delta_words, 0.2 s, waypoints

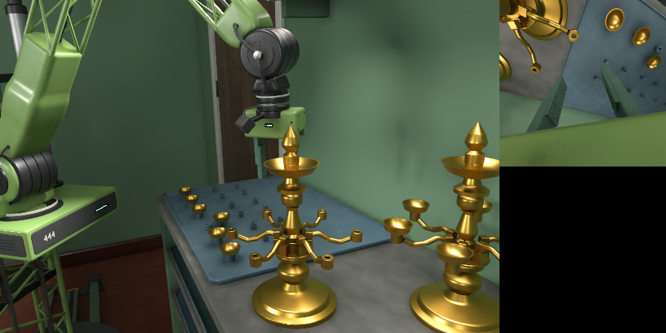R 46 221 747, 3 100 6, -87 0 50, 58. Base. Camera 1170, -1 25 97, 100 5 0

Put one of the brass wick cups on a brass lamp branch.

R left 33 down 8 away 43 tipaway 3 ccw 16 tipright 1 B500500500
